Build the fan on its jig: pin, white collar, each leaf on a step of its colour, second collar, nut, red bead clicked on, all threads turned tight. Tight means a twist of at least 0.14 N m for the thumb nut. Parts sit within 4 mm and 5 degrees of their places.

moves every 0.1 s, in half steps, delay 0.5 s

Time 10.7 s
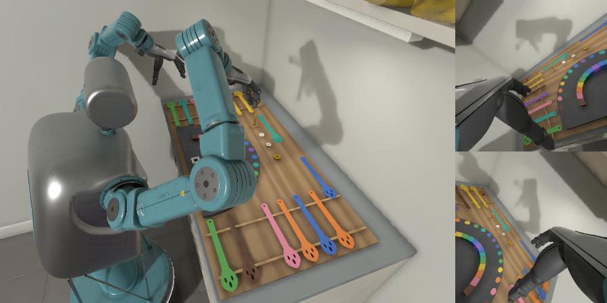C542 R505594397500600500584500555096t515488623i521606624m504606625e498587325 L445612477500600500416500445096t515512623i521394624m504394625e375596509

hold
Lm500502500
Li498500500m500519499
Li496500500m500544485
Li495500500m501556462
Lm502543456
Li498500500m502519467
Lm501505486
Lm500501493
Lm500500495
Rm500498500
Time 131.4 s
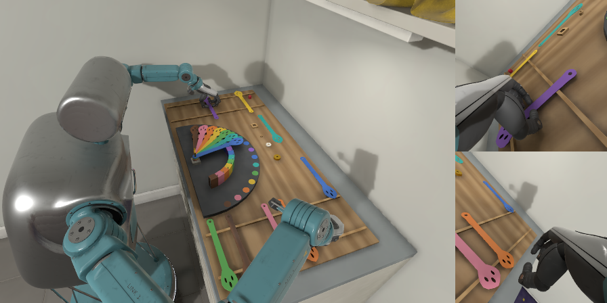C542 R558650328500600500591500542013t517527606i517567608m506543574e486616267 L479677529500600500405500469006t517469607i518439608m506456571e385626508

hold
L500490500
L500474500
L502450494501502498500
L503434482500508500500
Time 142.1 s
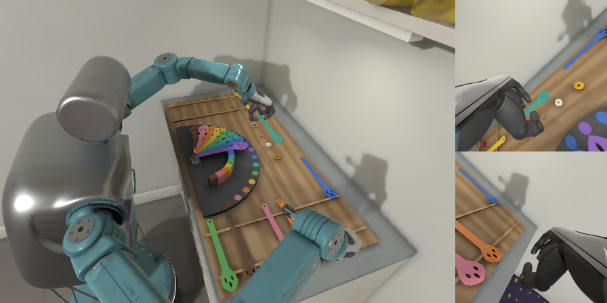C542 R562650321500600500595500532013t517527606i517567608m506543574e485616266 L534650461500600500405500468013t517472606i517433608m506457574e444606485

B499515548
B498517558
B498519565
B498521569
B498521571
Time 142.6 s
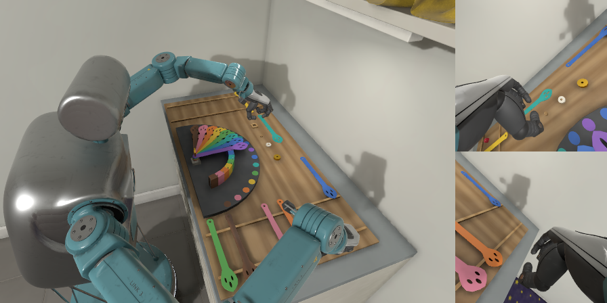C542 R563650329500600500593500536013t517527606i517567608m506543574e490616275 L529650469500600500407500464013t517473606i517433608m506457574e436606491

B498520569
B498519564
B498517556
B499514546
B499509533
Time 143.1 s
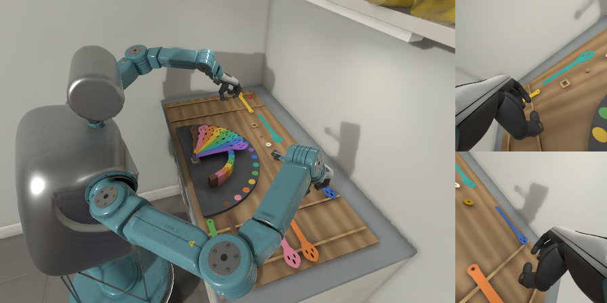C542 R562650383500600500582500557013t517527606i517567608m506543574e504616314 L495650511501600500418501443013t517472606i517433608m506457574e397606511

B499505519
hold
hold
hold
hold
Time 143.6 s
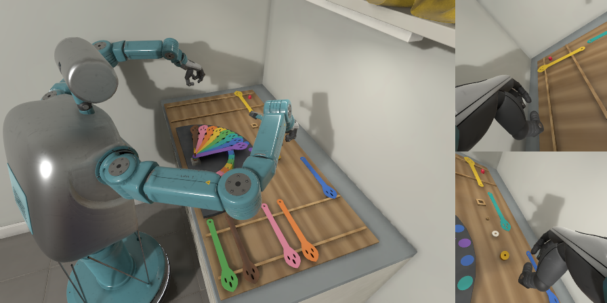C542 R549649430500600500568500573013t517527606i517567608m506543574e508616347 L456650540501600500432501427013t517473606i517433608m506457574e364606519

hold
R509504495500504500500 L510500497
R517510490500508500500 L522500494
R529520481500512500500 L540500490
R543526474498518499500 L556500488
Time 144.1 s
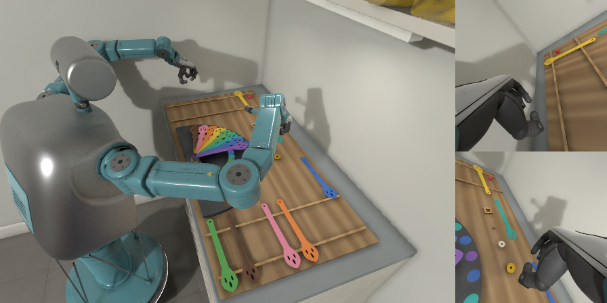C542 R547650434500600500567500575013t517527606i517567608m506543574e508616349 L453650542500600500434500425013t517472606i517433608m506457574e363606519

R558534463498524499500 L575502485
R566540458499528497500 L585502482
R572544455499530497500 L578500482
R574544454499530497500 L564500485500498500500
R572542455498530499500 L547500491
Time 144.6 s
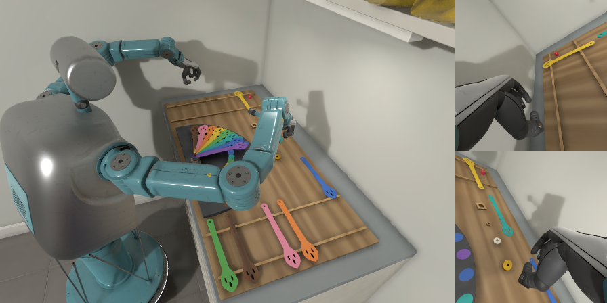C542 R552652431500600500572500570013t517527606i517567608m506543574e508617348 L459649541500600500434500425013t517472606i517433608m506457574e367606517

R569542456498530499500e503504514 L530500495
R560536462497526497500 L514500497
R551526469499522497500
R535522477498516499500 L500500500
R523514485498510499500
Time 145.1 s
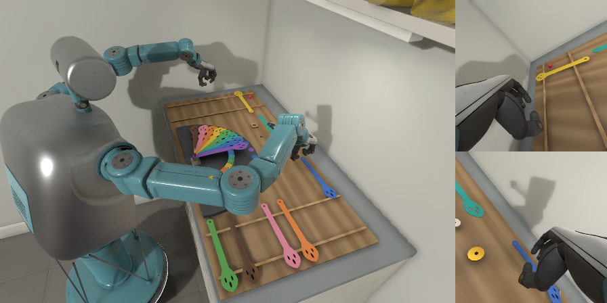C542 R570663420501600498587500549013t517527606i517567608m506543574e508620348 L478650536500600499434499425013t517472606i517433608m506457574e388609508

hold
R503500499501502498500
R500500500
hold
hold
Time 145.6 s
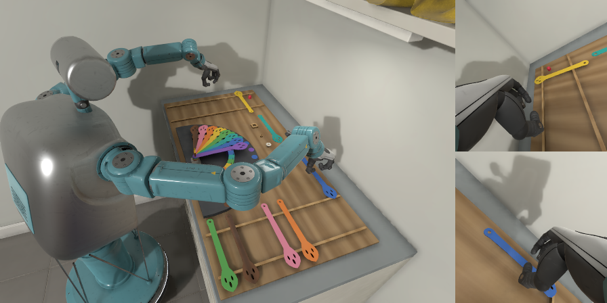C542 R584672411500600496595501530013t517527606i517567608m506543574e509622353 L481650536500600500434500425013t517472606i517433608m506457574e393609504

hold
R499506502
R499516502
R499524502
R499528502
R499524502
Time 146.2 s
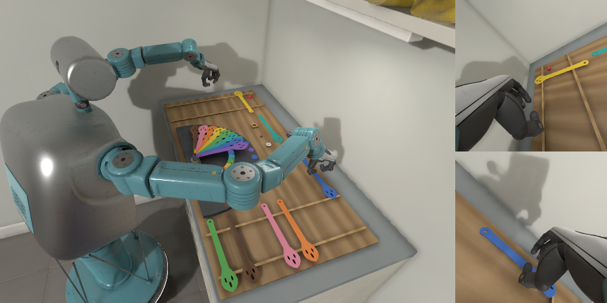C542 R584672411501600497596500529013t517527606i517567608m506543574e509622353 L481650536500600500434500425013t517473606i517433608m506457574e393609504

R499516502
hold
hold
R500500500t500503500i500497500
Rt500505500i501495500
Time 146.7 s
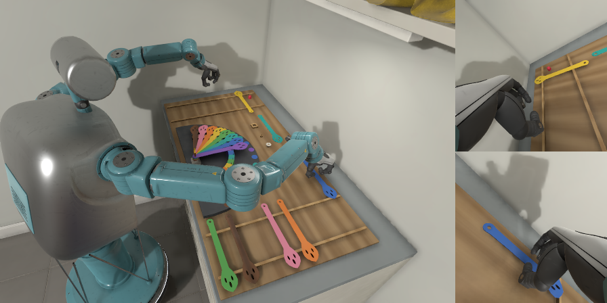C542 R584677411501600497596500529013t517527606i517567608m506543574e509624353 L481650536500600500434500425013t517473606i517433608m506457574e393609504

Ri501495500
Ri501494499
Ri500495500
Rt500498499i500499499
Rt500498499m500500498
hold
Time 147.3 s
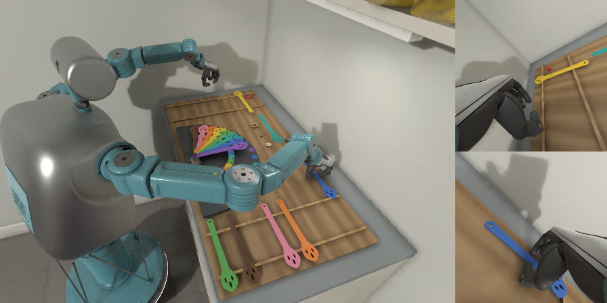C542 R584678411501600497596500529008t518531606i518564608m506543574e509625353 L481650536500600500434500425013t517473606i517433608m506457574e393609504

Rt500501500i500498500m500500497
hold
hold
R500488500
R498474499500498500500
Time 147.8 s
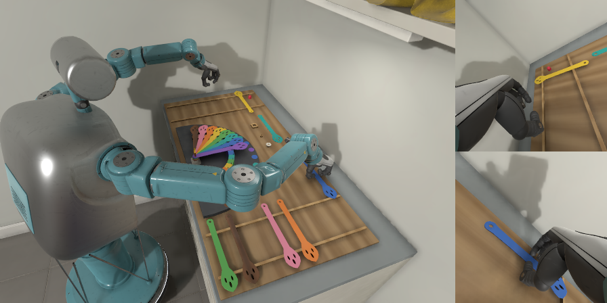C542 R584678411501600497596500529007t517530606i518561608m506543574e509625353 L481650536500600500434500425013t517472606i517433608m506457574e393609504

R493450502500496500500
R483434504500492500500
R457432511500480500500
R432440514499470502500e487480456
R421448516499464502500
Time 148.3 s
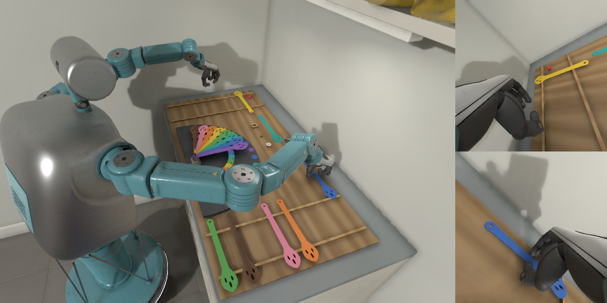C542 R584677411501600497596500529006t517530606i518560608m507543571e509624353 L481650536500600500434500425013t517472606i517433608m506457574e393609504

R416454516501462503500
R415462518501460503500
R415468518502460501500
R415480518501460503500
R415488518501462503500
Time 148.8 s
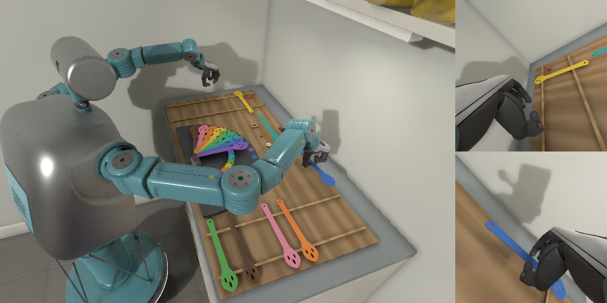C542 R576662413502600497591500542006t517531606i518560608m507543571e508620347 L481650536500600500434500425013t517473606i517433608m506457574e393609504

R415496518499462502500
R415500518499460502500
R417502519501460503500
R417502519501462503500
R418502517501462503500
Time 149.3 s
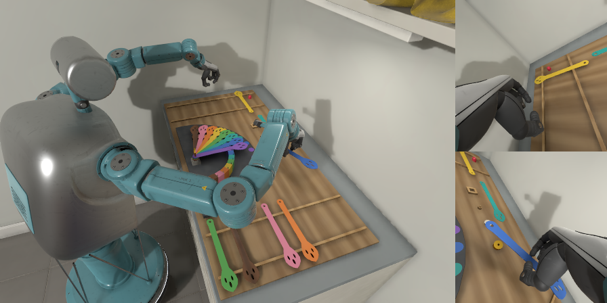C542 R551652418502600499568500573006t518531606i518560608m507543571e504620336 L481650536500600500434500425013t517473606i517433608m506457574e393609504

R418502517501462503500
R417500519499462502500e502492501
R417502519499462502500
R420500518501462503500
R423502515501464503500
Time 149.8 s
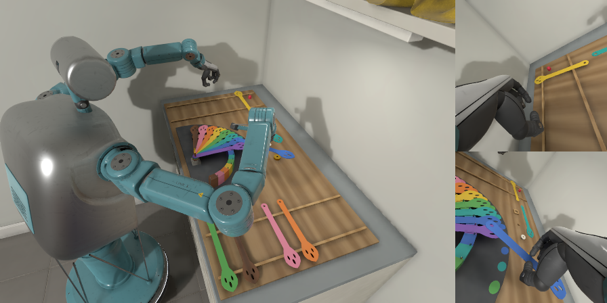C542 R531652423502600499541500591006t518531606i518560608m507543571e502621333 L481650536500600500434500425013t517473606i517433608m506457574e393609504

R434500515499470502500
R448500512499476502500
R465502508499484502500
R476500506499490502500
hold
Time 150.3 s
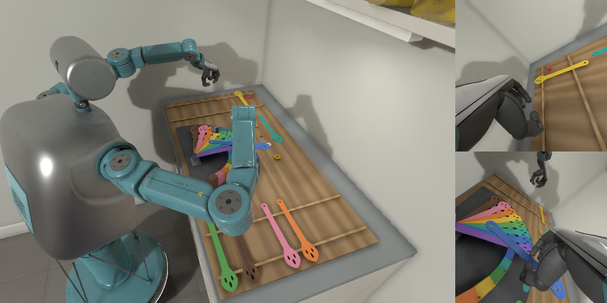C542 R507653428501600500504500600006t518531606i518560608m507543571e503620334 L481650536500600500434500425013t517473606i517433608m506457574e393609504

R497500501500498500500
hold
hold
hold
hold
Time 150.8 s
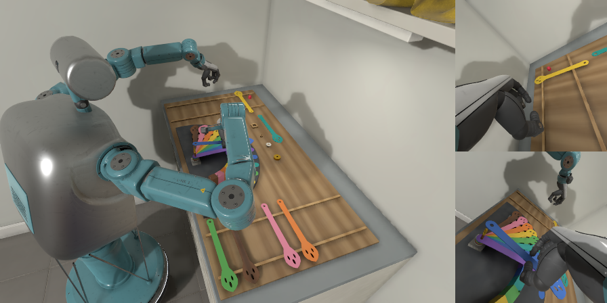C542 R496653430500600500487500599006t518531606i518560608m507543571e504619337 L481650536500600500434500425013t517472606i517433608m506457574e393609504

hold
R500504500
R497510501
R497516503501498498500
R497518503
R497516501
R498512499
R500508500
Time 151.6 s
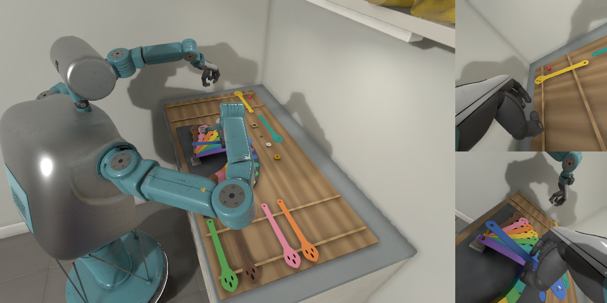C542 R496653431500600500487500599006t518531606i518560608m507543571e504619337 L481650536500600500434500425013t517472606i517433608m506457574e393609504

R500506500
R499508502
R500510500
hold
R500502500
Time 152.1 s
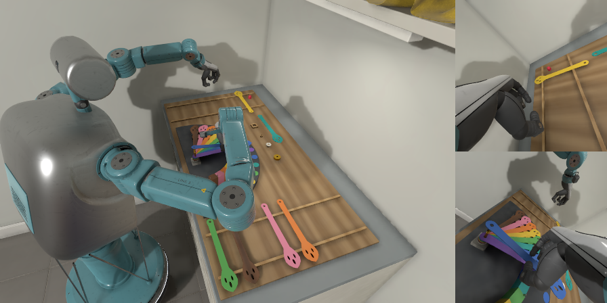C542 R495657431501600500486500599006t518531606i518560608m507543571e504620337 L481650536500600500434500425013t517473606i517433608m506457574e393609504

hold
hold
hold
R500506500
R500514500
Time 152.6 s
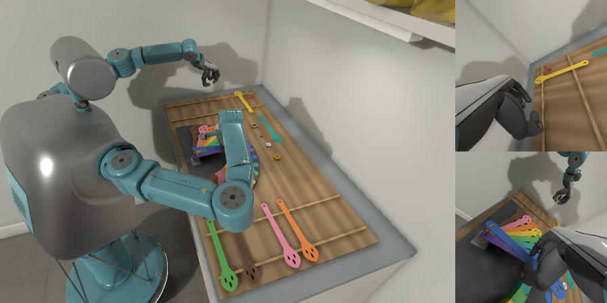C542 R495659431501600500486500599006t518531606i518560608m507543571e504621336 L481650536500600500434500425013t517473606i517433608m506457574e393609504

R500522500501498498500
R500526500
R498526499
R500524500
R500516500
R501512498
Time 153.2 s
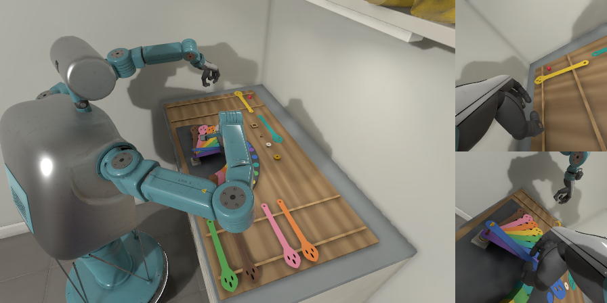C542 R495661431501600500486500599006t518531606i518560608m507543571e504621336 L481650536500600500434500425013t517472606i517433608m506457574e393609504

hold
hold
Ri500499500
Rt500499500i500501500
Rt500498500i500502500
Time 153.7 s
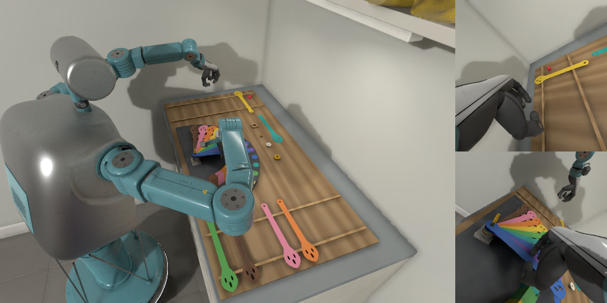C542 R495667431502600500485500599006t518531606i518560608m507543571e504623336 L481650536500600500434500425013t517473606i517433608m506457574e393609504

Rt500497500i500503500
Rt499496500i499506500m500500501
Rt500498500m500500502
hold
Rt500501500
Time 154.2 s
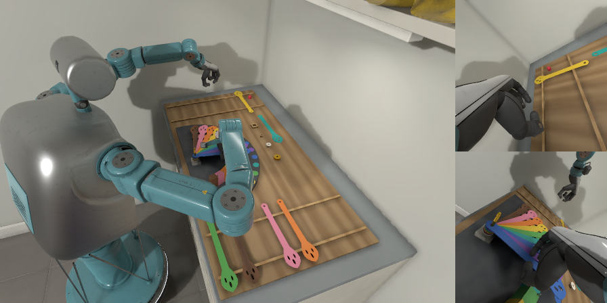C542 R495667431502600500485500599007t517530606i518561608m507543571e504623336 L481650536500600500434500425013t517472606i517433608m506457574e393609504

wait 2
R500490500
R501476503500502500500
R509464510500506500500e504482510
R518460520500514500500m500500501
R532472534500524500500
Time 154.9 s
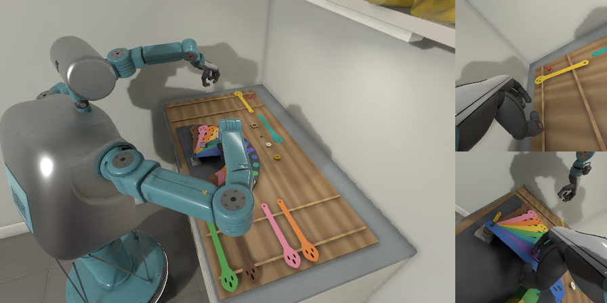C542 R495667431502600500485500599013t517527606i517567608m507543573e504623336 L481650536500600500434500425013t517472606i517433608m506457574e393609504

R542490545500532500500m500500501
R547500551500534500500
R547502551500536500500m500500501
R547502551500536500500
R548500552500536500500
